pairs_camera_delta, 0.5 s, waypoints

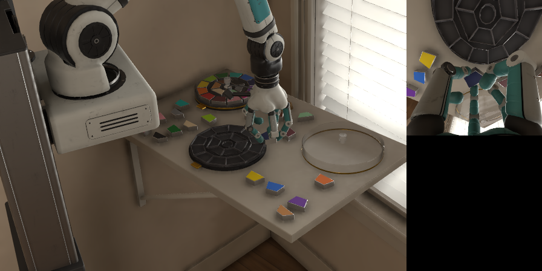R 168 -2 1663, 8 85 52, 90 -29 33, 29, tips 0 -24 146, 26 -9 108, 13 18 147, -13 18 147, -25 -9 108. Base. Camera 956, -8 -84 -53

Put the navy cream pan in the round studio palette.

position x=-25 y=-18 z=+57 rotation rx=+1.5 ry=+12.0 rz=+7.7 grip=-15 thumb thumb_x=+0 thumb_y=+8 thumb_z=-4 index index_x=+0 index_y=+0 index_z=+1 middle middle_x=-3 middle_y=-7 middle_z=-3 ring ring_x=+2 ring_y=-5 ring_z=-2 little little_x=+0 little_y=+0 little_z=+1 | base forward=+0 left=+0 turn_left=+0.0
